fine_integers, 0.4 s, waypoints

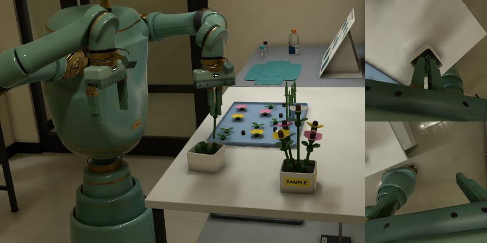R 361 -441 1083, 0 0 -100, 0 -100 0, 110. L 505 -134 995, 2 -9 -100, -80 -60 3, 8. Base. Camera 1047 -1428 1457, -42 84 -33, 90 42 -8
36116,-44128,108298,31398,19,-16,11000,50493,-13380,99470,27448,-13768,938,773,0,0,0

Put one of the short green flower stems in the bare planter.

36126,-44065,108322,31403,20,-4,11000,49508,-14558,97752,27505,-13796,833,12,3,-11,-1
